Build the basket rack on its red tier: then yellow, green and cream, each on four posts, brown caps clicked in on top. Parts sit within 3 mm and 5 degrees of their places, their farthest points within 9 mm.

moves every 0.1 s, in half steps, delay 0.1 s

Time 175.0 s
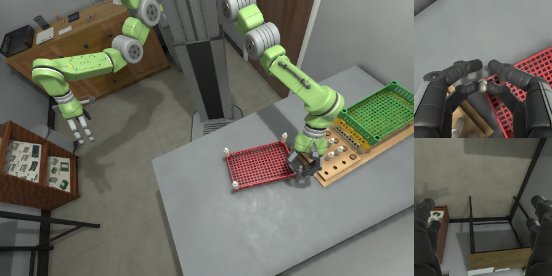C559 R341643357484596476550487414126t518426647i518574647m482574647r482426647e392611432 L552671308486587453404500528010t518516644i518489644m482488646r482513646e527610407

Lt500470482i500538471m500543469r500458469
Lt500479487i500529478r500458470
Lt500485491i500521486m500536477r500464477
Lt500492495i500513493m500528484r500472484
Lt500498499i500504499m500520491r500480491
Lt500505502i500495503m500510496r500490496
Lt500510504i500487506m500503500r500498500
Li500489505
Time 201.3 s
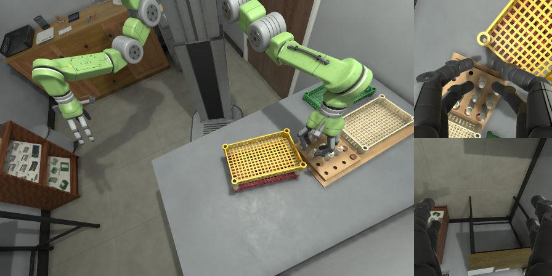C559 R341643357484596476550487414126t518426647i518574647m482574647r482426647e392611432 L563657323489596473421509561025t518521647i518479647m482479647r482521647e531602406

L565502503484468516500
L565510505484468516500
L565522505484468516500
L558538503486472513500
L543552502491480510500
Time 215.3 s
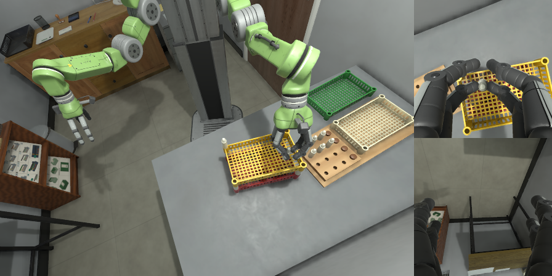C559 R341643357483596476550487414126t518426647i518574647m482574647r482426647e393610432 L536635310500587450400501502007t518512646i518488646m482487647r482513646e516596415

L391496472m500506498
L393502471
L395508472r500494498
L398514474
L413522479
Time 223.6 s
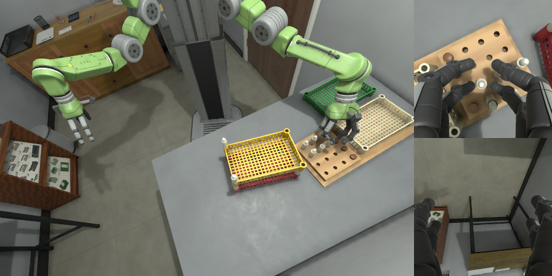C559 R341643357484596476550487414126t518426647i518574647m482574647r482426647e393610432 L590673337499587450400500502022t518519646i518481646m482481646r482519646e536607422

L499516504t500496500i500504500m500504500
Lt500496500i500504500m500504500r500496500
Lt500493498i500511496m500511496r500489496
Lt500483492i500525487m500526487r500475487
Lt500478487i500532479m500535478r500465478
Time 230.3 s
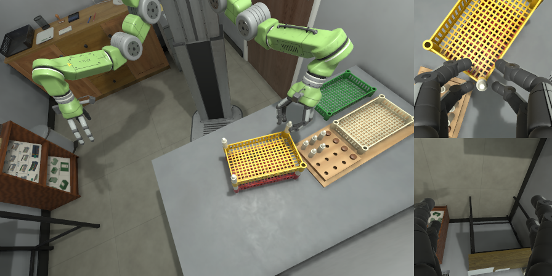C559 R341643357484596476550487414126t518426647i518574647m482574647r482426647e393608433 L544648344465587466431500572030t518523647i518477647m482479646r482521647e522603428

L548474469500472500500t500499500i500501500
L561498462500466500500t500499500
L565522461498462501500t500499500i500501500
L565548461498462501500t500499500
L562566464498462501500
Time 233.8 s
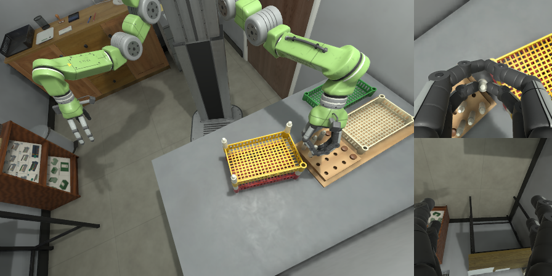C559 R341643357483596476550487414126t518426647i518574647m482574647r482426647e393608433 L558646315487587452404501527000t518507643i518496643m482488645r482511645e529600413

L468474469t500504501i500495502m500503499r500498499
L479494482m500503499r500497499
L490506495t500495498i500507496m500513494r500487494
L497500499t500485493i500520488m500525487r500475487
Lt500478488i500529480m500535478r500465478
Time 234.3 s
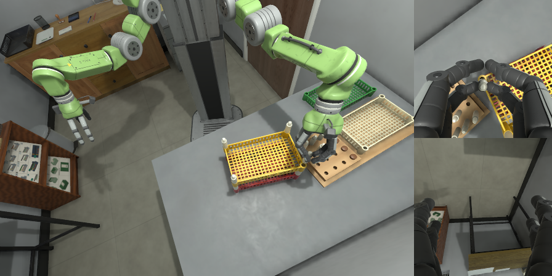C559 R341643357484596476550487414126t518426647i518574647m482574647r482426647e393608433 L552642309486587452404500527000t518508644i518495643m482488645r482512645e527596408

Lt500484491i500523486m500531482r500469482
Lt500491495i500514493m500523489r500477489
L499500503t500498499i500504499m500513495r500486495
L499508496t500505501i500494502m500503499r500496499
L497518492t500506501i500493502m500503499r500497499
L498522494t500504501m500503499r500497499
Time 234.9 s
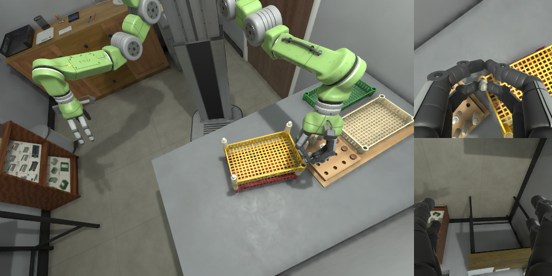C559 R341643357484596476550487414126t518426647i518574647m482574647r482426647e393608433 L552643308486587452404500528000t518510644i518494643m482488646r482512646e527597408

L499520498t500493497i500510496m500516493r500485493
L501520502t500480491i500527485m500530483r500470483
L499520503t500472483i500537473m500542470r500458470
L499526504t500479487i500529479m500538474r500461474
L501532502t500486491i500521486m500531482r500468482
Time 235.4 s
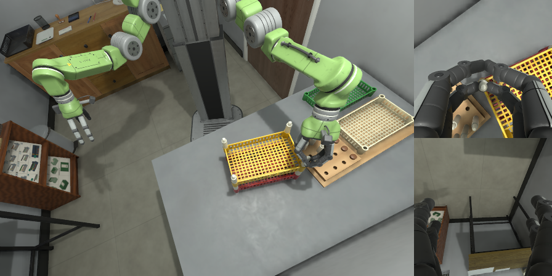C559 R341643357484596476550487414126t518426647i518574647m482574647r482426647e393608433 L552648307486586451404501528000t518506643i518497642m482489645r482512645e527598407

L501534502t500493495i500512492m500523488r500477488
L501532502t500500499i500503498m500514494r500486494
L499530504503502501500t500506502i500493503m500504499r500496499
Lt500507503i500492504m500502500r500497500
L499522504t500505502i500493503
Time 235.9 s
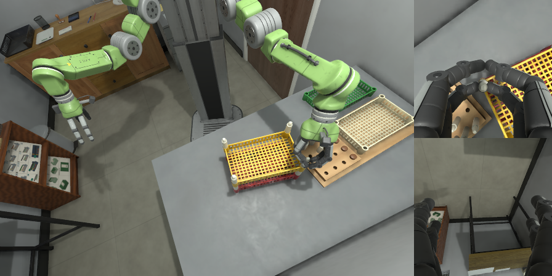C559 R341643358484596475550486414126t518426647i518574647m482574647r482426647e393608433 L552650307487586451404501528000t518509643i518495642m482489645r482512645e527599407

L499514504t500490495i500513493m500519492r500481492
L499510503t500476487i500531479m500534480r500466480
L499506503t500472483i500537472m500542471r500458471
L499504504t500479487i500528479m500539474r500461474
Lt500486491i500520487m500532481r500468481
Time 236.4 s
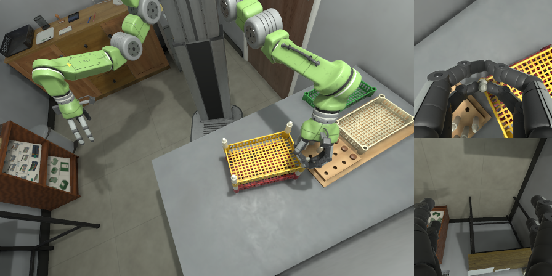C559 R341643357484596476550487414126t518426647i518574647m482574647r482426647e393608432 L552650307486587452404500528000t518507642i518497641m482489645r482512645e527598406

Lt500493495i500512493m500524488r500476488
Lt500500499i500503499m500515494r500485494
Lt500506503i500493504m500505499r500495499
Lt500507503i500490505m500502500r500498500
Li500492503
Lt500489495i500514492m500521490r500479490
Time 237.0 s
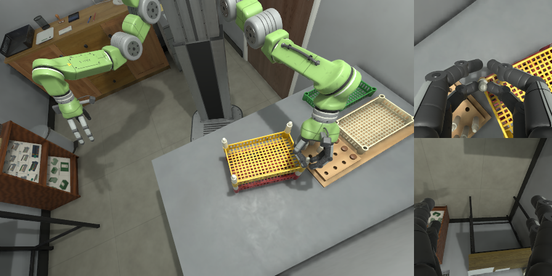C559 R341643357484596476550487414126t518426647i518574647m482574647r482426647e393608433 L552650307486587452404500528004t518512644i518492644m482488646r482512646e527598407

Lt500475486i500533477m500537477r500464477
Lt500472482i500536472m500542469r500458469
Lt500480487i500527480m500539473r500461473
Lt500486492i500519488m500532481r500468481
Lt500493497i500511495m500524488r500476488
Lt500500499i500502500m500515494r500485494
Lt500506503i500493504m500505499r500495499
Lt500508502i500490504m500502499r500498499
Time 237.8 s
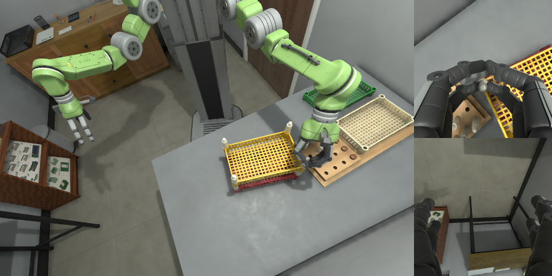C559 R341643357484596476550487414126t518426647i518574647m482574647r482426647e393608433 L552650307486587452404500528000t518508642i518497641m482489645r482512645e527598407

Lt500506502m500503499r500497499
Lt500491496i500511494m500518492r500482492
Lt500477488i500530481m500534480r500466480
Lt500471483i500538472m500542470r500458470
Lt500481489i500526482m500538475r500462475
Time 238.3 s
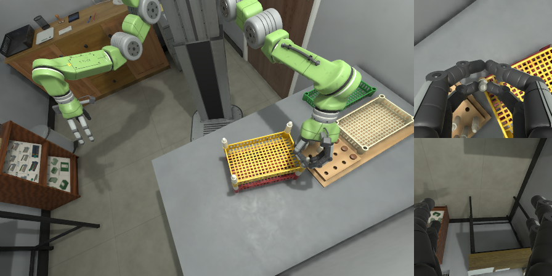C559 R341643357484596476550487414126t518426647i518574647m482574647r482426647e393608433 L552650307486587452404500528000t518508641i518497641m482489645r482512645e527598407

Lt500488493i500518489m500531482r500470482
Lt500494497i500509495m500522489r500478489
Lt500501500i500500501m500513495r500487495
Lt500508503i500491505m500503500r500497500
Li500490505r500498500
Lt500503501i500495502m500505498r500495498
Lt500486494i500518490m500523488r500477488
Lt500473485i500535475m500538475r500462475
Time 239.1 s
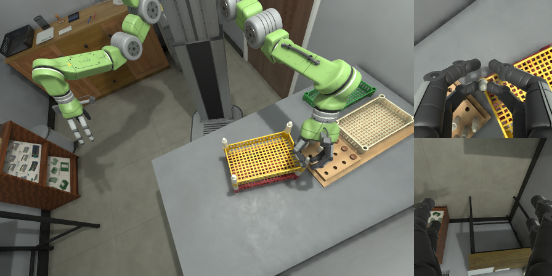C559 R341643357484596476550487414126t518426647i518574647m482574647r482426647e393608433 L552649307486587452404500528010t518514644i518489645m482488646r482513646e527598407

Lt500473484i500535473m500542470r500458470
Lt500481488i500527481m500538475r500462475
Lt500488493i500519489m500531482r500470482
Lt500494497i500510495m500522489r500478489
Lt500501500i500501500m500513495r500487495
Lt500508503i500491504m500503499r500497499
Li500491504r500498500
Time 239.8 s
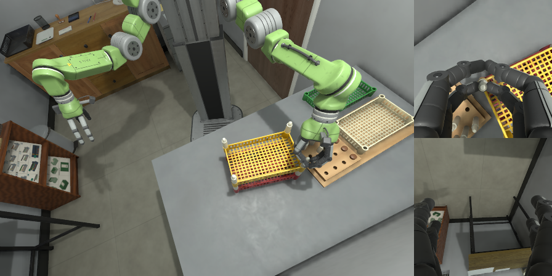C559 R341643357484596476550487414126t518426647i518574647m482574647r482426647e393608433 L552650307486587452404500528000t518509643i518496642m482489645r482512645e527598407

Lt500503501i500496502m500505498r500495498
Lt500486494i500518491m500523489r500477489
Lt500474485i500535476m500538475r500462475
Lt500473484i500535473m500542470r500458470
Lt500479487i500528479m500539473r500461473
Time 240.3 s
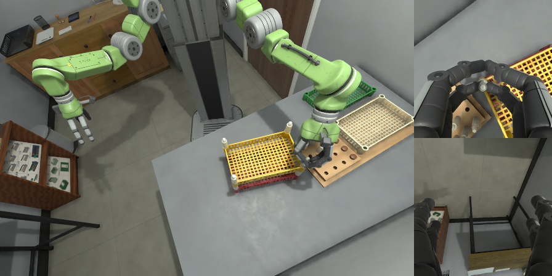C559 R341643357484596476550487414126t518426647i518574647m482574647r482426647e393608433 L552650307486587452404500528000t518507642i518497641m482489645r482511645e527598407

Lt500485491i500522485m500534479r500467479
L499502504t500501498i500503497m500515492r500485492
Lt500516503i500482505m500496500r500504500
Lt500519504i500477506m500490501r500510501
Lt500514504i500480506m500489502r500511502
Lt500505502i500491502m500491502
L501484504t500500501m500497501r500503501
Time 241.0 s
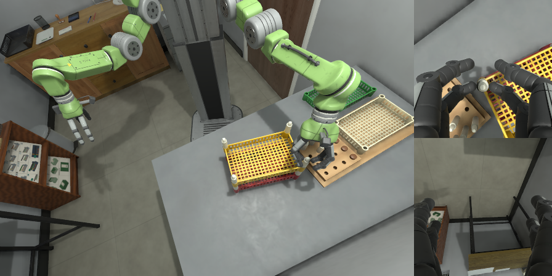C559 R341643357484596476550487414126t518426647i518574647m482574647r482426647e393608433 L552650307486587452404500528030t518524646i518478647m482481646r482519646e527599407

L505466509t500498500i500501500r500499500
L517468532503506497500t500498500m500501500r500499500
Re499498498 L532484563507512496500i500502500m500501500e509506527
L545506588509516495500t500499500
L550518597510518492500t500499500
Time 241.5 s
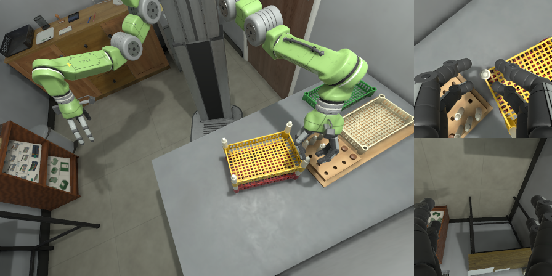C559 R341643357484596476550487414126t518426647i518574647m482574647r482426647e393608433 L555645314486588455405501532030t518523646i518477647m482478647r482521647e528598410

L551528599510520492500i500501500
L551530599510520492500
L551532599512520492500t500499501i500501500
L552530596512520492500
L551532599512520492500t500499500
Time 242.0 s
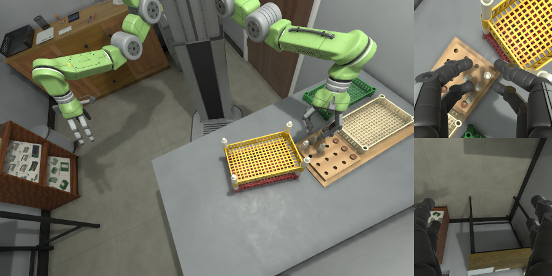C559 R341643357484596476550487414126t518426647i518574647m482574647r482426647e393607433 L568652338485592464412504547028t518522646i518478647m482479647r482521647e530602421

L551530599511520490500
L551530599511518490500
L550530597512518492500
L550532597510520492500
L550532597510520492500
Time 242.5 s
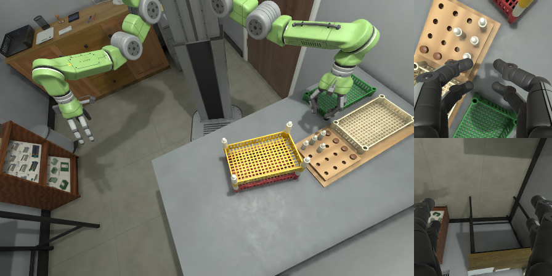C559 R341643357484596476550487414126t518426647i518574647m482574647r482426647e393607433 L581660363487596475422505562026t518521647i518479647m482479647r482521647e531605429

L550530597511520490500
L548530598511518490500
L548530598512518492500
L548530598512518492500
L550530597511520490500
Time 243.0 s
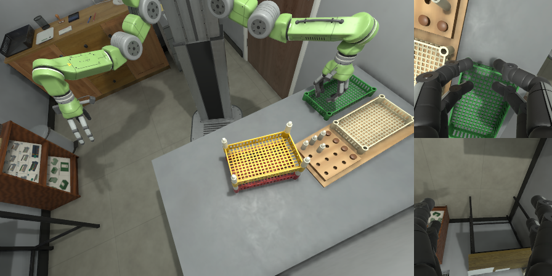C559 R341643357484596476550487414126t518426647i518574647m482574647r482426647e393607433 L593667386490598485433505574026t518521647i518479647m482479647r482521647e533608436

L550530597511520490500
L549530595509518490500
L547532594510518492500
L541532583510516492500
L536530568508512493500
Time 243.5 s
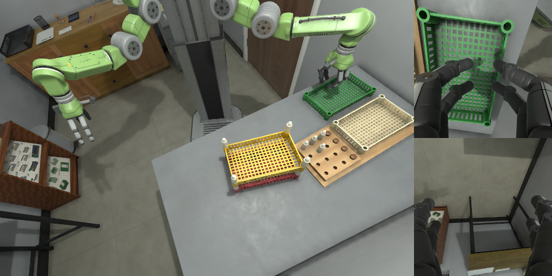C559 R341643357484596476550487414126t518426647i518574647m482574647r482426647e393607433 L607677413496600495448502585026t518521647i518479647m482479647r482521647e536612441

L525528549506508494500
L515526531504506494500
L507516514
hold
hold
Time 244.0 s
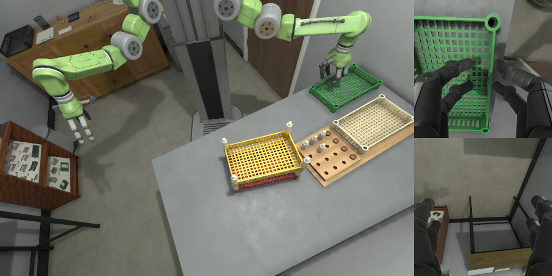C559 R341643357483596476550487414126t518426647i518574647m482574647r482426647e393607433 L613684424500600500455499589026t518521647i518479647m482479647r482521647e538615443

L508490512
L520482523
L535488535
L541504541
L536510538500502500500
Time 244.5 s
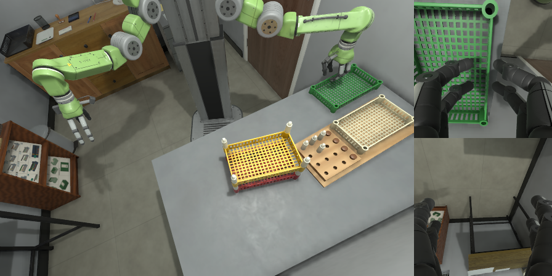C559 R341643357484596476550487414126t518426647i518574647m482574647r482426647e393607433 L617682428500600500455500589026t518521647i518479647m482479647r482521647e541613444

L524508528
L511504513
hold
hold
hold
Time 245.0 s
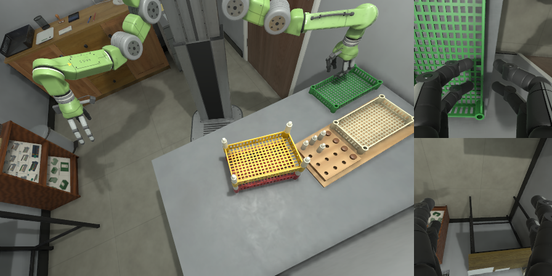C559 R341643357483596476550487414126t518426647i518574647m482574647r482426647e393607433 L622684434500600500455499589026t518521647i518479647m482479647r482521647e547613445

L498512501t500497500i500503500m500503500r500497500
L500528500t500495500i500506500m500505500r500495500
L501540502t500495500m500505500r500495500
L501540502t500495500i500506500m500506500r500495500
L499534503t500495500i500506500m500506500r500495500
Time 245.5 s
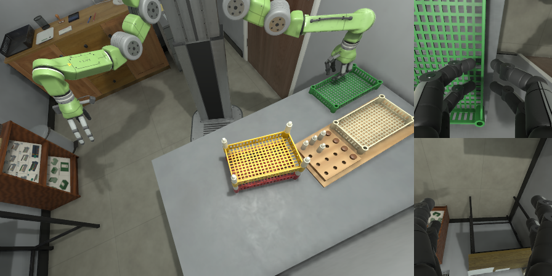C559 R341643357484596476550487414126t518426647i518574647m482574647r482426647e393607433 L622689434500600501455499589017t518516647i518483647m482482647r482517647e547614445

L498522501t500495500i500506500m500506500r500495500
L498510501t500495500i500506500m500506500r500495500
Lt500495500i500506500m500506500r500495500
Lt500495500i500506500m500506500r500495500
L499498503t500500499i500501500m500505500r500495500
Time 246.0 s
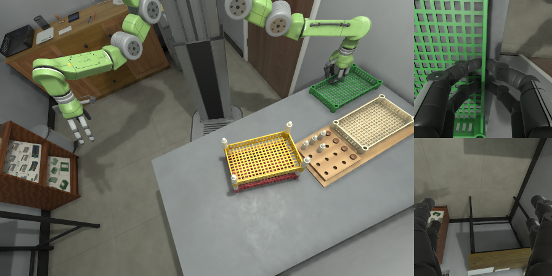C559 R341643357483596476550487414126t518426647i518574647m482574647r482426647e393607433 L622694433500600501455499589002t518509647i518491647m482491647r482510647e548615445

Lt500498499i500504498m500503498r500498499
Lt500486493i500521489m500520489r500481490
Lt500474485i500536475m500535475r500465476
L499496503497500499500t500467478i500544464m500544465r500457465
L499488503495500498500r500458466
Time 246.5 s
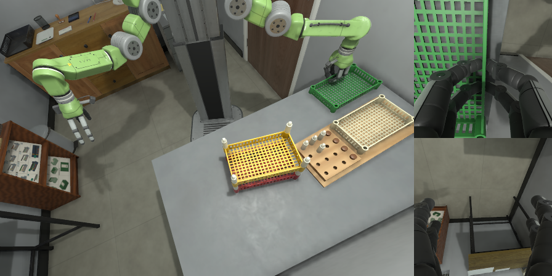C559 R341643357483596476550487414126t518426647i518574647m482574647r482426647e393607433 L622694434500600500455500589000t518507646i518494646m482494646r482507646e548615445

L499476503492500496500i500543465m500542466r500458467
L499464503492500496500t500469479
L499452503492500496500
L498428501
Re500498500 L497404499e492486501
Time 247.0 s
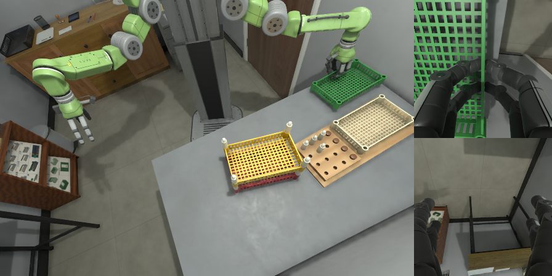C559 R341643357483596476550487414126t518426647i518574647m482574647r482426647e393607433 L622686434503600495455506589000t518506646i518494646m482494646r482507645e545615446

L496388493
L494384487
L493380479
L490384472
L487392456499504503500
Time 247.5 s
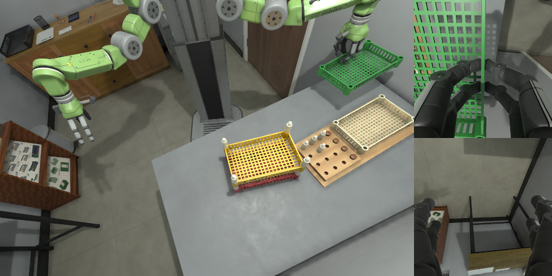C559 R341643357483596476550487414126t518426647i518574647m482574647r482426647e393607433 L621661431503600495455506589000t518506646i518494646m482494646r482507645e544608445

L482404441
L474426418500504500500
L469450403500506500500
L463474392
L463486390498506501500
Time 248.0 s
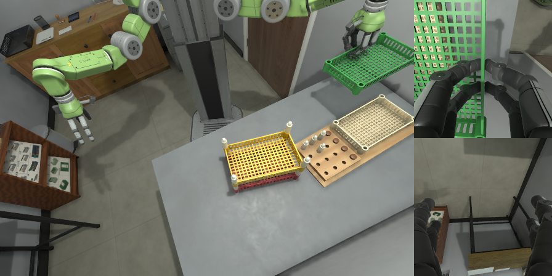C559 R341643357483596476550487414126t518426647i518574647m482574647r482426647e393607433 L616639411503600495459506591000t518506646i518494646m482494646r482507645e543597439

L459494391498506501500
L454494395498508501500
L444494399498508501500
L437494401498506501500
L430494406498506501500
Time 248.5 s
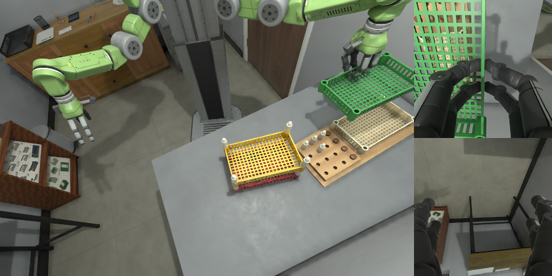C559 R341643357483596476550487414126t518426647i518574647m482574647r482426647e393607433 L604638383502600495464506593000t518506646i518494646m482494646r482507645e540594429

L423494412498508501500
L416492421498508501500
L410492427498506501500
L404494436498506501500
L398496442498506501500
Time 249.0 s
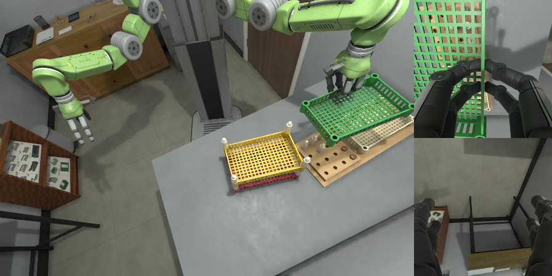C559 R341643357483596476550487414126t518426647i518574647m482574647r482426647e393607433 L583637361502600495470506595000t518506646i518494646m482494646r482507645e533592422

L395494451498508501500
L391494459
L387494467498506501500
L385494472499506503500
L385494478501506502500
